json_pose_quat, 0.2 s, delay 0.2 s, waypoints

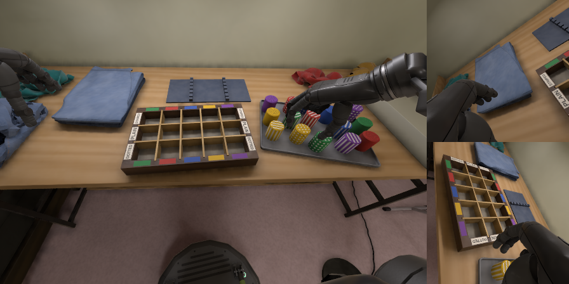R 361 -291 199, 0 0 -100, 76 65 0, 57, tips 15 11 125, 24 82 126, 6 83 126, -10 40 66, -21 39 60. L 496 283 237, 0 0 -100, -100 0 0, 96, tips 15 12 123, 21 -106 124, 4 -106 125, -13 -107 122, -28 -104 102. Base. Head -11 43. Camera 153 -17 467, 59 -14 -79, -19 -98 3
{"right": {"position": [0.361, -0.291, 0.199], "rotation": [0.001, 0.419, 0.908, -0.001], "gripper": 0.057, "thumb": [0.015, 0.011, 0.125], "index": [0.024, 0.082, 0.126], "middle": [0.006, 0.083, 0.126], "ring": [-0.010, 0.040, 0.066], "little": [-0.021, 0.039, 0.060]}, "left": {"position": [0.496, 0.283, 0.237], "rotation": [0.001, 0.707, -0.707, -0.001], "gripper": 0.096, "thumb": [0.015, 0.012, 0.123], "index": [0.021, -0.106, 0.124], "middle": [0.004, -0.106, 0.125], "ring": [-0.013, -0.107, 0.122], "little": [-0.028, -0.104, 0.102]}, "base": [0.000, 0.000, 0.000], "head": [-0.197, 0.753]}

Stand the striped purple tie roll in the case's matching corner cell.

{"right": {"position": [0.365, -0.324, 0.187], "rotation": [0.000, 0.416, 0.909, 0.000], "index": [0.024, 0.082, 0.125], "middle": [0.006, 0.084, 0.126], "ring": [-0.010, 0.040, 0.065]}, "left": {"position": [0.496, 0.285, 0.237], "rotation": [0.001, 0.707, -0.707, 0.000]}, "base": [0.000, 0.001, 0.000]}
